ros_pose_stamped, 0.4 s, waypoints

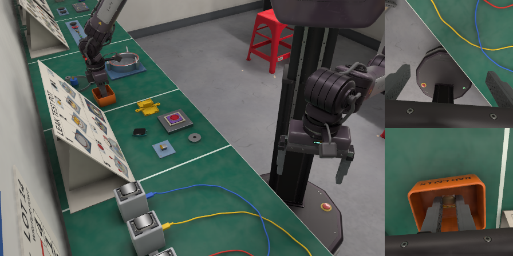R 32 -756 824, 0 0 -100, 74 68 0, 18. L 443 -1 989, 0 0 -100, 0 -100 0, 110. Base. Camera 971 -82 1517, -74 -25 -63, -28 96 -5
right_pose: {position: {x: 0.0316, y: -0.7556, z: 0.8238}, orientation: {x: -0.402, y: -0.916, z: -0.002, w: 0.001}}
right_gripper: {position: 0.0184}
left_pose: {position: {x: 0.4434, y: -0.0012, z: 0.9888}, orientation: {x: -1.000, y: 0.000, z: 0.001, w: 0.001}}
left_gripper: {position: 0.1100}
base: {forward: 0.0000, left: 0.0000, turn_left: 0.000}

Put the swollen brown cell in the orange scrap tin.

right_pose: {position: {x: 0.0316, y: -0.7551, z: 0.8174}, orientation: {x: -0.402, y: -0.915, z: 0.000, w: -0.002}}
right_gripper: {position: 0.0334}
left_pose: {position: {x: 0.4436, y: -0.0006, z: 0.9887}, orientation: {x: -1.000, y: 0.000, z: 0.001, w: 0.001}}
